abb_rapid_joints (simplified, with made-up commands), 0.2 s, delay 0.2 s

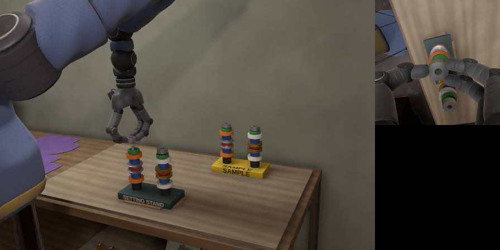R joints 125 34 -131 134 -57 8 -157, 547 -169 208, -1 0 -100, 93 -35 -1, 25, tips 0 -25 158, 15 22 160, -15 22 160. Torso joints 785. Base. Camera -484 -818 612, 88 38 -29, 38 -92 -5
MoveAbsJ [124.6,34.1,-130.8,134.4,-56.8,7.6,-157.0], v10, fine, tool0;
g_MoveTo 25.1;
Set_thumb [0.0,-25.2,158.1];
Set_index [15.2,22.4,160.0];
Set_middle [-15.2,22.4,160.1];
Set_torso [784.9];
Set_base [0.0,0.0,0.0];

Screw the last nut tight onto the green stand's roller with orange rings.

MoveAbsJ [122.1,35.2,-128.7,134.2,-59.5,6.5,-162.0], v50, fine, tool0;
g_MoveTo 10.5;
Set_thumb [0.0,-17.0,155.0];
Set_index [15.2,12.7,155.8];
Set_middle [-15.2,12.7,156.0];
